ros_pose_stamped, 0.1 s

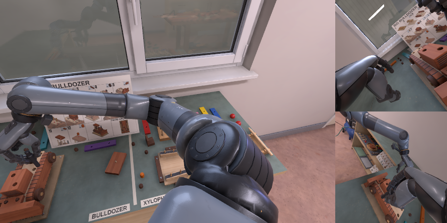R 604 -67 204, 0 3 -100, 30 95 3, 9, tips 17 30 123, 24 56 124, 6 54 125, -14 43 56. L 742 122 126, 24 -23 -94, -68 65 -34, 35, tips 17 -11 123, 27 -81 125, 6 -44 75, -13 -41 67. Base. Head -58 42. Camera 95 -71 636, 39 -63 -67, -85 -53 0
right_pose: {position: {x: 0.6038, y: -0.0670, z: 0.2036}, orientation: {x: -0.151, y: -0.988, z: -0.014, w: 0.002}}
right_gripper: {position: 0.0089}
right_thumb: {thumb_x: 0.0165, thumb_y: 0.0296, thumb_z: 0.1235}
right_index: {index_x: 0.0243, index_y: 0.0561, index_z: 0.1243}
right_middle: {middle_x: 0.0056, middle_y: 0.0540, middle_z: 0.1248}
right_ring: {ring_x: -0.0136, ring_y: 0.0430, ring_z: 0.0563}
left_pose: {position: {x: 0.7419, y: 0.1224, z: 0.1262}, orientation: {x: -0.389, y: 0.905, z: -0.158, w: 0.065}}
left_gripper: {position: 0.0347}
left_thumb: {thumb_x: 0.0172, thumb_y: -0.0109, thumb_z: 0.1232}
left_index: {index_x: 0.0266, index_y: -0.0806, index_z: 0.1250}
left_middle: {middle_x: 0.0056, middle_y: -0.0437, middle_z: 0.0745}
left_ring: {ring_x: -0.0131, ring_y: -0.0406, ring_z: 0.0669}
base: {forward: 0.0000, left: 0.0000, turn_left: 0.000}
head: {pan: -1.011, tilt: 0.732}

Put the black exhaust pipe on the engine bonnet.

right_pose: {position: {x: 0.6178, y: -0.0287, z: 0.2039}, orientation: {x: -0.074, y: -0.997, z: -0.016, w: 0.001}}
right_gripper: {position: 0.0000}
right_thumb: {thumb_x: 0.0177, thumb_y: 0.0483, thumb_z: 0.1180}
right_index: {index_x: 0.0233, index_y: 0.0462, index_z: 0.1204}
right_middle: {middle_x: 0.0056, middle_y: 0.0438, middle_z: 0.1196}
right_ring: {ring_x: -0.0135, ring_y: 0.0430, ring_z: 0.0562}
left_pose: {position: {x: 0.7419, y: 0.1226, z: 0.1262}, orientation: {x: -0.389, y: 0.905, z: -0.158, w: 0.065}}
left_gripper: {position: 0.0351}
left_thumb: {thumb_x: 0.0168, thumb_y: -0.0104, thumb_z: 0.1232}
left_index: {index_x: 0.0262, index_y: -0.0802, index_z: 0.1249}
left_middle: {middle_x: 0.0056, middle_y: -0.0433, middle_z: 0.0749}
left_ring: {ring_x: -0.0132, ring_y: -0.0406, ring_z: 0.0670}
base: {forward: 0.0000, left: -0.0001, turn_left: 0.000}
